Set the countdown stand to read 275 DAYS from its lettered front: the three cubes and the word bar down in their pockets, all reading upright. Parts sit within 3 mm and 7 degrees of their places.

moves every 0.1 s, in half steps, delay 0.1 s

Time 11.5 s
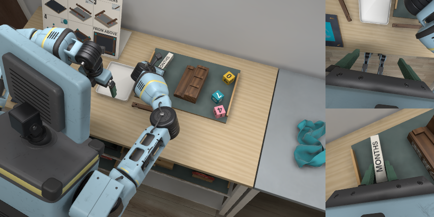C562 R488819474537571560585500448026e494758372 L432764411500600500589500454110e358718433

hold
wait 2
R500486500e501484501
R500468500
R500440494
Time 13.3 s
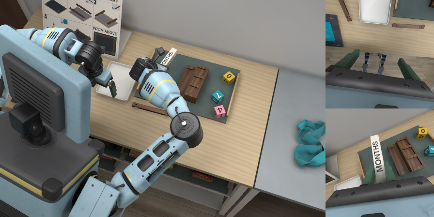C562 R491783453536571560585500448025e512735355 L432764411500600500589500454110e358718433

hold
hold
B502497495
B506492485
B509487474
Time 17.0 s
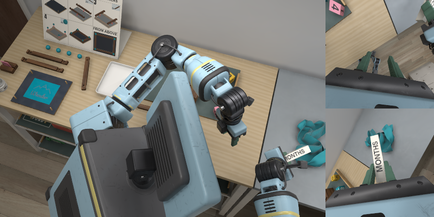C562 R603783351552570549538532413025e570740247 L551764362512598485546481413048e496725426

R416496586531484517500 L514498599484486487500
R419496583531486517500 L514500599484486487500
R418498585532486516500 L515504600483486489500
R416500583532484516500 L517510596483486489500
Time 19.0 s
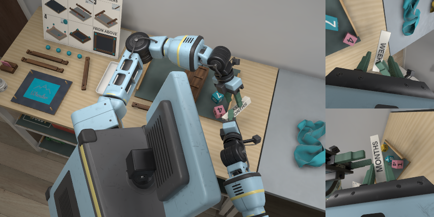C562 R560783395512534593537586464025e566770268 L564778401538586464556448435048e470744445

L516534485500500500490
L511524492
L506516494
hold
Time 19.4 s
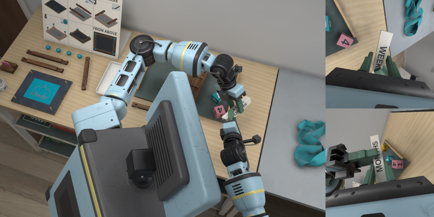C562 R560783395512534593537586464025e566770268 L566784398538586464556448435038e473746444

hold
L500500500500500500462
hold
hold
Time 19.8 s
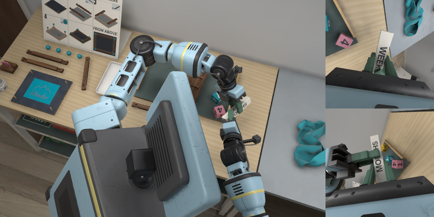C562 R560783395512534593537586464025e566770268 L566785398538586464556448435025e473746444

hold
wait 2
R500500500500500500517
hold
hold
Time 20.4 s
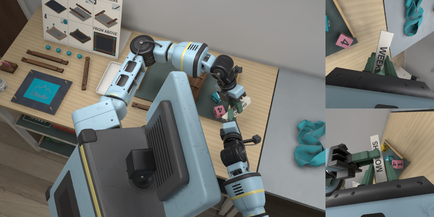C562 R560783395512534593537586464039e566770268 L566785398538586464556448435025e473747444

L500498500
R500498494
R499496487
R497490475 L496500504501498501500
R494484458 L489500514501494504500
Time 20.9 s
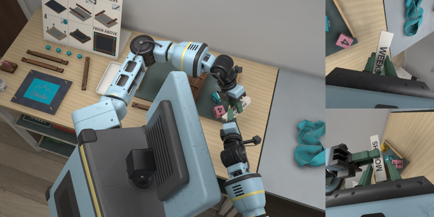C562 R560783394512534593537586464042e566769267 L566785398538586464556448435025e473746444

R496482450 L474500528506492509500
R497486455 L457502545508488514500
R502490459 L443504562508484517500
R510496462 L432502576510484518500e445486515
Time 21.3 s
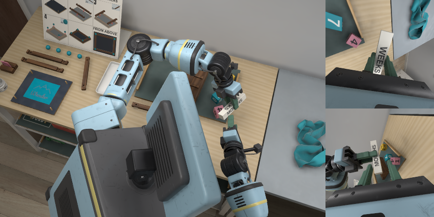C562 R559779384512534593537586464042e568768258 L561785404534589470563455437025e469745446

R513500468 L425502583511484520500
R507500476 L423502585511484520500
R504500487 L423504585511484520500
R503500494 L425502583510484518500
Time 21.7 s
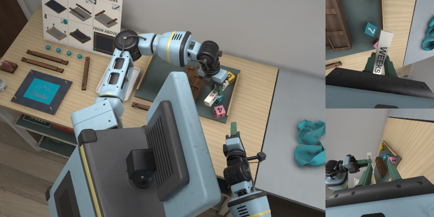C562 R561779377512534593537586464042e569768251 L546785422525595481576469443025e457744449

R501500499 L425508583510484518500
L425518583511482520500
L428536578511482520500e458506503
L436554569510484518500e462508501
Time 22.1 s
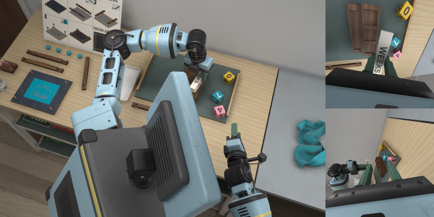C562 R561779376512534593537586464042e569767250 L530787440513599491586484451025e446745450

L449564556510486516500e475510500
L462570541507490513500
L477560525506492509500
L489542511
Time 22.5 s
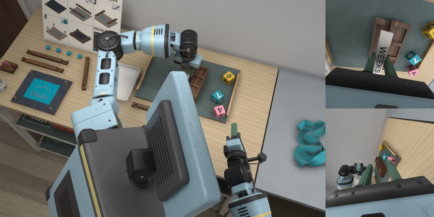C562 R561779376512534593537585464042e569767250 L518801452502600498591497460025e439747450

L497520503
hold
hold
hold
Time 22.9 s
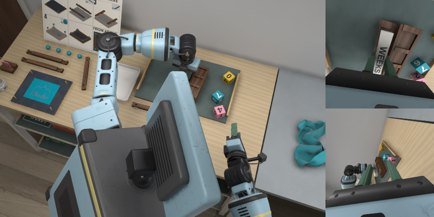C562 R561779376512534593537586464042e569767250 L517807454501600500592499461025e439749450

L503502503
L504504507500502500500
L503508506
L501514504
L501520501
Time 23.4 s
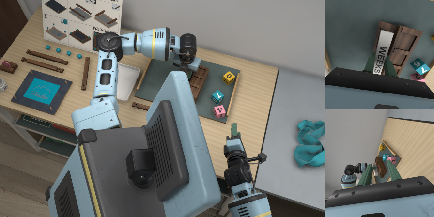C562 R561779376512534593537586464042e569767250 L517808455500600500592499461025e440749450

L500524500
L500526500
L500526500
L500520500
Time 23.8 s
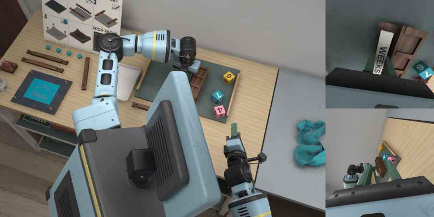C562 R561779376512534593537586464042e569767250 L518813455500600500592499461025e440750450

L500514500
hold
hold
hold
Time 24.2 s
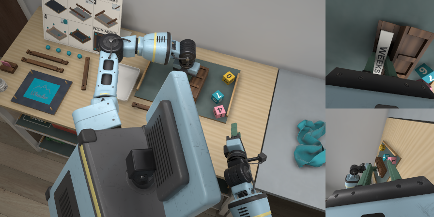C562 R561779376512534593537586464042e569767250 L518816455501600500592499461025e440751450

L500500500499500501510
L500500500499500501507
hold
hold
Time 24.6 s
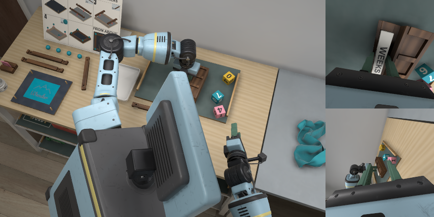C562 R561779376512534593537586464042e569767250 L518816455500600500592500461032e440751450

L500496500
L500488500
L500472500
L500454500
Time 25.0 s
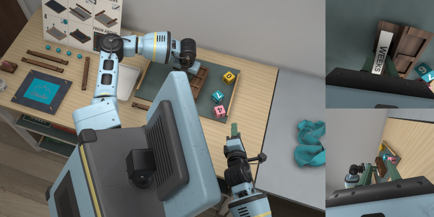C562 R561779376512534593537586464042e569767250 L517814455500600500592500461032e440750450

L503446500501502499500
L508452500506504497500
L523466500510508493500
L540478503517514489500
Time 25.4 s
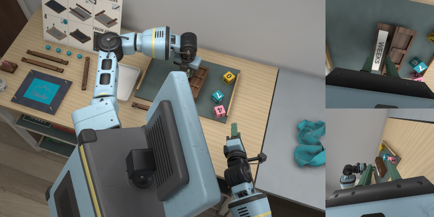C562 R561779376512534593537586464042e569767250 L519804455502600502591499459032e440749450

L558488502521518485500e524488502
L572494499523520483500e538492499
L585496500526520483534e547498499
L589500499526520483500e548500497
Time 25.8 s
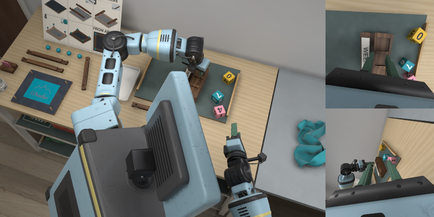C562 R561779376512534593537585464042e569767250 L532801455515597517584496446033e445747450

L591502500524520482500e554500495
L592502502524520482500
L588506500526520480500
L579512500526520480500
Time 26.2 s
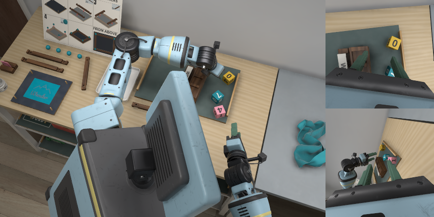C562 R561779376512534593537585464042e569767250 L552801455531590531575497433066e457747449

L562512503523518483500
L544510504518514487500
L525510503511508492500
L510506501504504496500
